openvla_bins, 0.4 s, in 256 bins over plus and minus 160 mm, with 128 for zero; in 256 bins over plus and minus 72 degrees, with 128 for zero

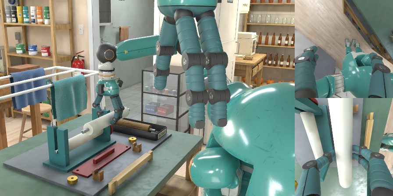R -143 73 1117, -2 96 27, 87 14 -46, 35, tips 0 -26 145, 12 26 147, -12 26 147. L 38 -6 361, -2 96 27, -27 -26 93, 126, tips 0 75 145, 12 -74 147, -12 -74 147. Base. Camera 1416, 1 -96 -27

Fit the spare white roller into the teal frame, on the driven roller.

83 93 146 128 128 128 40 128 128 128 128 128 128 128 128 128 128 128 128 128 128 128 255 128 128 128 128 128 128 128 128 128 128 128 128
